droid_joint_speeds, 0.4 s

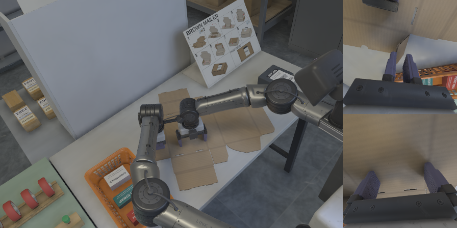R joints 96 -6 -113 50 111 -76 78, 629 67 795, 0 0 -100, -44 -90 0, 94. L joints 97 30 -97 70 97 -87 -75, 653 208 865, 2 -1 -100, -90 43 -2, 17. Torso joints 145. Base. Camera 16 497 1743, 60 -34 -72, -60 -79 -12

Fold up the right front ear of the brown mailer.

[0.00, 0.00, 0.00, 0.00, 0.00, 0.00, 0.00, 0.00, 0.06, 0.15, 0.03, 0.25, 0.02, -0.07, 0.10, 0.62, 0.000, 0.000, 0.000, 0.000]
